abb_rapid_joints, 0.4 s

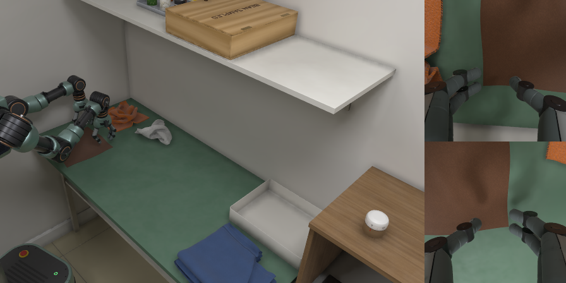R joints 35 -13 75 -8 -108 23, 590 -126 48, 5 6 -100, 95 -31 3, 39, tips 0 -28 145, 12 28 147, -12 28 146. L joints 53 -17 43 -8 -96 -1, 644 56 46, 2 -5 -100, -97 25 -3, 40, tips 0 29 145, 12 -28 147, -12 -28 147. Torso joints 662. Base. Camera -613 -1390 1243, 72 39 -58, 50 -87 4
T_ROB_R: MoveAbsJ [35.5,-13.0,75.5,-7.8,-108.4,22.9], vmax, fine, tool0;
T_ROB_R: g_MoveTo 39.0;
T_ROB_R: Set_thumb [0.0,-28.4,145.3];
T_ROB_R: Set_index [11.5,27.7,146.9];
T_ROB_R: Set_middle [-11.5,27.7,146.5];
T_ROB_L: MoveAbsJ [52.7,-17.4,43.4,-7.8,-95.6,-1.4], vmax, fine, tool0;
T_ROB_L: g_MoveTo 39.5;
T_ROB_L: Set_thumb [0.0,28.8,145.4];
T_ROB_L: Set_index [11.5,-27.7,146.6];
T_ROB_L: Set_middle [-11.5,-28.0,146.8];
Set_torso [661.8];
Set_base [0.0,0.0,0.0];

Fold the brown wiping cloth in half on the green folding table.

T_ROB_R: MoveAbsJ [35.1,-13.0,76.4,-7.8,-108.8,22.8], vmax, fine, tool0;
T_ROB_R: Set_thumb [0.0,-28.7,145.4];
T_ROB_R: Set_index [11.5,28.3,146.4];
T_ROB_R: Set_middle [-11.5,27.4,146.5];
T_ROB_L: MoveAbsJ [52.2,-17.6,44.5,-8.1,-96.1,-1.5], vmax, fine, tool0;
T_ROB_L: g_MoveTo 40.1;
T_ROB_L: Set_thumb [0.0,29.1,145.5];
T_ROB_L: Set_index [11.5,-28.2,146.9];
T_ROB_L: Set_middle [-11.5,-28.2,146.9];
Set_base [11.6,-3.9,0.0];
